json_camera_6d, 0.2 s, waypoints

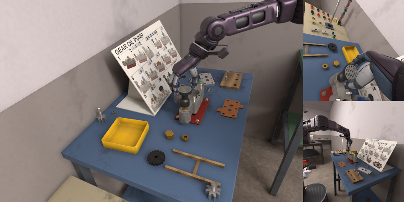R 108 -38 664, 10 82 57, -96 22 -14, 43, tips 12 10 104, 20 65 105, 5 65 105, -8 35 47, -18 35 43. Base. Camera 518, -10 -82 -57
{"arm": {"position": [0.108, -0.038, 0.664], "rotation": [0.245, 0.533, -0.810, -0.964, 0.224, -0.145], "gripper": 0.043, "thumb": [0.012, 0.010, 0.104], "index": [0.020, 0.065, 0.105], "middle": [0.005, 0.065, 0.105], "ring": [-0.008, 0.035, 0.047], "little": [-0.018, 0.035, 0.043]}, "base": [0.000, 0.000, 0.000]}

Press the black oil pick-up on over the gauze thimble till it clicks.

{"arm": {"position": [0.108, -0.035, 0.667], "rotation": [0.244, 0.524, -0.816, -0.964, 0.220, -0.147], "gripper": 0.028, "thumb": [0.014, 0.034, 0.100], "index": [0.019, 0.053, 0.102], "middle": [0.005, 0.053, 0.101], "ring": [-0.008, 0.035, 0.047], "little": [-0.018, 0.034, 0.044]}, "base": [0.000, 0.000, -0.001]}
